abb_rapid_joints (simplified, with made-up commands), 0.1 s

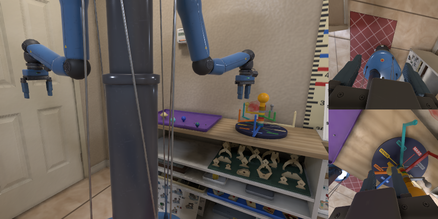R joints 69 13 94 0 -105 -77, 247 -635 187, 0 0 -100, 15 -99 0, 36. L joints 53 -5 119 1 -112 -3, 279 450 226, 2 3 -100, 76 -65 0, 94. Torso joints 808. Base. Camera -702 -29 339, 97 -15 -21, -15 -99 -1
T_ROB_R: MoveAbsJ [68.8,12.5,93.6,0.3,-105.0,-77.5], v10, fine, tool0;
T_ROB_R: g_MoveTo 36.3;
T_ROB_L: MoveAbsJ [53.5,-5.4,119.0,1.1,-112.1,-3.2], v10, fine, tool0;
T_ROB_L: g_MoveTo 94.0;
Set_torso [807.6];
Set_base [0.0,0.0,0.0];

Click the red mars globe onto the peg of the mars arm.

T_ROB_R: MoveAbsJ [62.2,7.8,98.7,0.1,-105.4,-71.0], v300, fine, tool0;
T_ROB_L: MoveAbsJ [53.5,-5.4,118.9,1.1,-112.1,-3.2], v10, fine, tool0;
